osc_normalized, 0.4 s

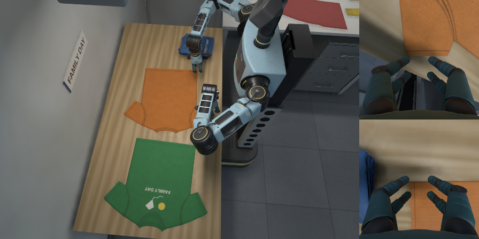R 300 -180 844, -18 0 -98, -1 100 0, 35, tips 19 -27 131, 19 25 131, -19 25 131, -19 -25 131. L 219 99 835, -14 -10 -99, 53 -85 1, 35, tips 19 26 131, 19 -25 131, -19 -25 131, -19 25 131. Base. Camera 353 767 2039, 3 -44 -90, -100 -6 0

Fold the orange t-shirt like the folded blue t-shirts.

[-0.005, -0.002, -0.038, -0.014, 0.002, -0.013, 0.39, 0.000, -0.010, 0.010, 0.000, 0.047, 0.015, 0.000, 0.047, 0.015, 0.000, -0.047, 0.015, 0.000, 0.000, 0.000, 0.000, 0.000, 0.000, 0.38, 0.000, 0.000, 0.000, 0.000, 0.000, 0.000, 0.000, 0.000, 0.000, 0.000, 0.000, 0.000, 0.000, 0.000, 0.000]
